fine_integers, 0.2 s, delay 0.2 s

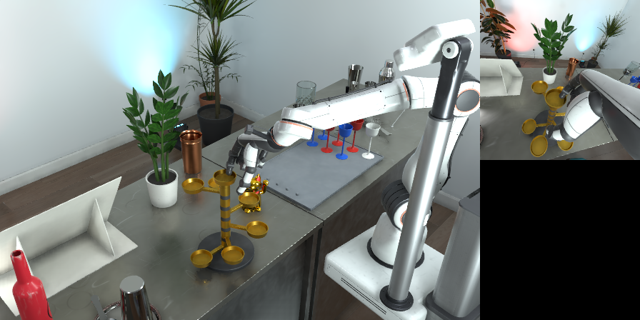R 412 350 316, 13 38 -92, 94 -34 -1, 55, tips 22 14 177, 22 119 178, 9 62 105, -14 57 94, -30 55 84. Base. Camera -532 1072 1115, 67 -52 -53, -61 -79 0
41242,35037,31578,-23381,-16392,-4807,5455,2152,1421,17669,2245,11855,17806,880,6158,10540,-1392,5750,9368,-3018,5535,8421,0,0,0

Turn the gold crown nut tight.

37781,37376,31091,-21910,-17930,-4382,5694,2157,1360,17666,1942,12332,17752,882,6157,10549,-1411,5775,9346,-3062,5566,8422,-11,-11,0
